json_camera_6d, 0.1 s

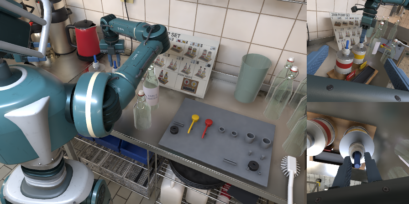R -187 -188 1123, 1 73 68, 100 1 -2, 26. L -498 -234 1061, 98 -4 18, 16 68 -72, 110. Base. Camera 819, 0 -73 -68
{"right": {"position": [-0.187, -0.188, 1.123], "rotation": [0.027, -0.685, 0.728, 1.000, 0.014, -0.024], "gripper": 0.026}, "left": {"position": [-0.498, -0.234, 1.061], "rotation": [0.096, -0.734, -0.672, 0.163, 0.678, -0.717], "gripper": 0.110}, "base": [0.000, 0.000, 0.000]}

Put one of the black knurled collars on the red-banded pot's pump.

{"right": {"position": [-0.184, -0.215, 1.093], "rotation": [-0.021, -0.695, 0.719, 1.000, -0.028, 0.002], "gripper": 0.026}, "left": {"position": [-0.499, -0.234, 1.061], "rotation": [0.096, -0.734, -0.672, 0.163, 0.678, -0.717], "gripper": 0.110}, "base": [0.000, 0.000, 0.000]}
